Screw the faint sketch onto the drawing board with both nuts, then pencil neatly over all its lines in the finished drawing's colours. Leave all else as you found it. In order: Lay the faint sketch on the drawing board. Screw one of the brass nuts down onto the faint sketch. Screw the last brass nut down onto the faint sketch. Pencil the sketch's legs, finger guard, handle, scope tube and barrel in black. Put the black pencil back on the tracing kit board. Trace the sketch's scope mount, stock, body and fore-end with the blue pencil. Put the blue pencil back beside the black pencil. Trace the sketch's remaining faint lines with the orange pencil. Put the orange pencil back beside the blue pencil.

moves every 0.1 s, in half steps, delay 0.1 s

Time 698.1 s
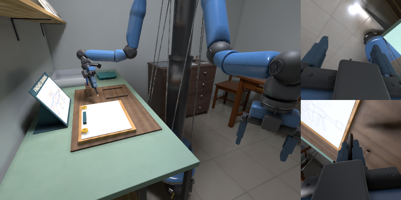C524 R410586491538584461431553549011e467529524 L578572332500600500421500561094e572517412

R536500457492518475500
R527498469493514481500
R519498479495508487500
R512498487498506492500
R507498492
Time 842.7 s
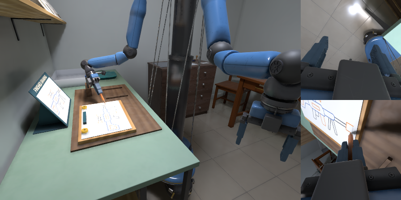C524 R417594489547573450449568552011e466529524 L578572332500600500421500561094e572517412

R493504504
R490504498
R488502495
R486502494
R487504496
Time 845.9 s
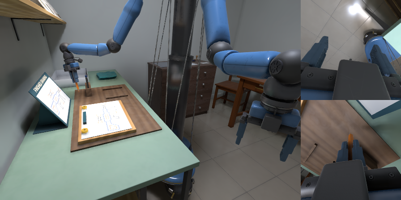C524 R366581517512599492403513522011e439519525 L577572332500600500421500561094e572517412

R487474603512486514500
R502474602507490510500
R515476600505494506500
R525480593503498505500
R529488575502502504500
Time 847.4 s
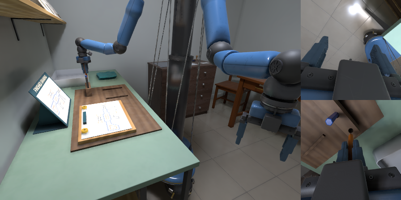C524 R370576556500600500401500514011e447523535 L577572332500600500421500561094e572517412

R500524500
R500532500
R500534500
R500540500
R500544500
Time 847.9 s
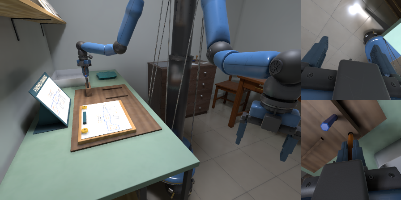C524 R370585556500600499401500514011e447523535 L577572332500600500421500561094e572517412

R500544500
R500540500
R500532500
R500520500
R500510500
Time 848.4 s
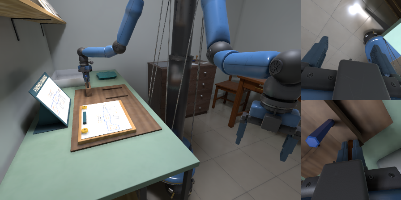C524 R370595556500600499401500514011e446522536 L577572332500600500421500561094e572517412

hold
hold
hold
R500498500500500500519
hold
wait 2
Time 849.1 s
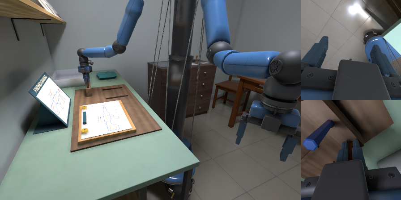C524 R370595556500600500401500514017e446522536 L577572332500600500421500561094e572517412

hold
hold
hold
hold
R501484502
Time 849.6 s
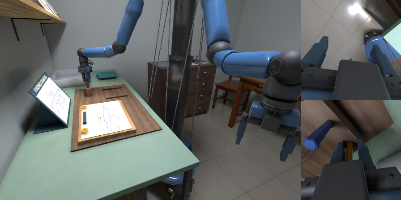C524 R370595556500600500401500514030e446522536 L577572332500600500421500561094e572517412

R501464502
R500440500
R500420500
R500410500502500504500
R500410500502500508500
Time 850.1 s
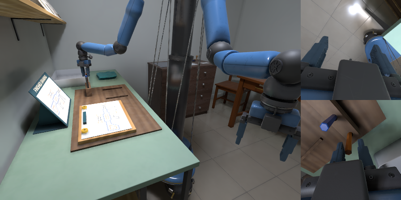C524 R370575556497600501401497514030e448523535 L577572332500600500421500561094e572517412

R496418500505500518500
R494428501506500526500
R495446503507500523500
R496462502505500518500
R496478502504500512500
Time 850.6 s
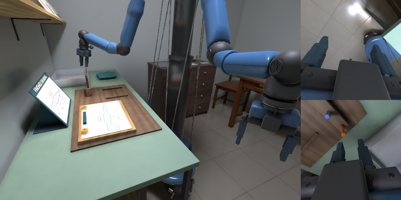C524 R369560556480598505403479514030e455526533 L578572332500600500421500561094e572517412

R496488502502500508500
R497494499
R500498500501500502500
R500498500501500502500
hold
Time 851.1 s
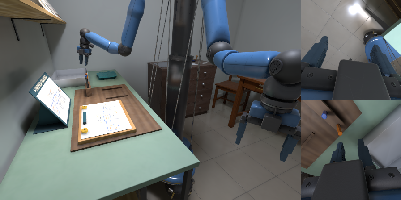C524 R368558557475597507404475513030e456526533 L577572332500600500421500561094e572517412

hold
hold
hold
hold
hold
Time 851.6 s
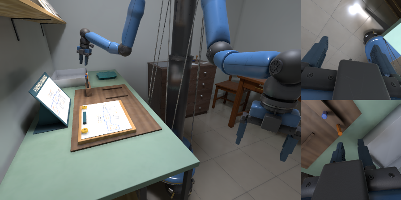C524 R368558557475597507404475513030e456526533 L577572332500600500421500561094e572517412

hold
hold
hold
hold
hold
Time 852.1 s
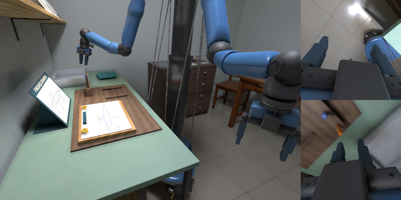C524 R368558557475597507404475513030e456526533 L577572332500600500421500561094e572517412

done
